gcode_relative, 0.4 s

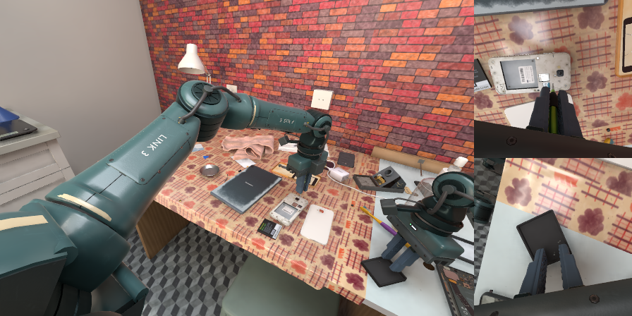R 523 -86 30, -12 16 -98, 82 58 -1, 18. L 603 158 72, 1 0 -100, 91 -41 1, 11. Base. Head 35 30. Camera 103 52 455, 71 49 -51, 57 -82 0

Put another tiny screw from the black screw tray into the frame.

T2 G91 G1 X15.3 Y-5.9 Z-0.1 A-0.1 B0.3 C46.1 S0.0
